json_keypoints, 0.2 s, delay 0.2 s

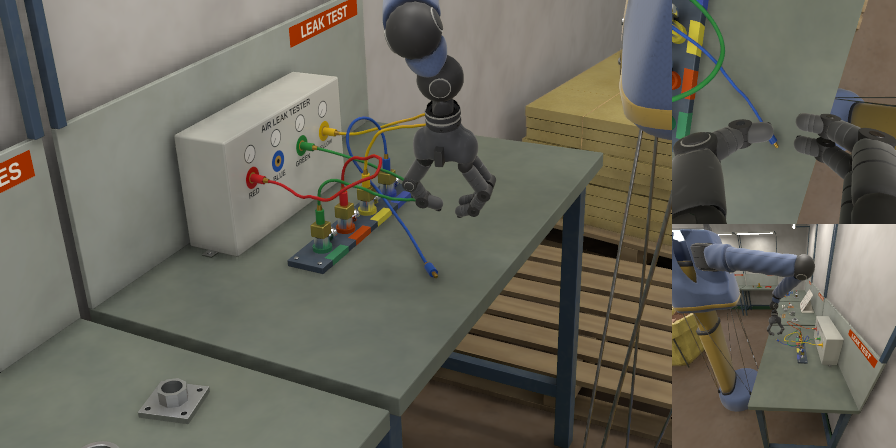R 461 -160 109, -1 -18 -98, -100 4 0, 25, tips 0 -24 159, 15 23 160, -15 23 160. Base. Camera 142 1365 852, 30 -85 -44, -95 -30 -7
{"arm": {"points": [462.6, -137.5, 227.1, 483.6, -160.7, 109.1, 438.8, -158.7, 109.3], "thumb": [0.0, -24.2, 159.0], "index": [15.2, 22.9, 159.9], "middle": [-15.2, 23.4, 160.0]}, "base": [0.0, 0.0, 0.000]}

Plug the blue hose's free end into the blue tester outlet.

{"arm": {"points": [472.6, -117.8, 209.5, 495.8, -116.3, 89.6, 454.0, -132.4, 89.7], "index": [15.2, 22.7, 159.8], "middle": [-15.2, 24.0, 159.9]}, "base": [-0.1, 0.0, 0.000]}
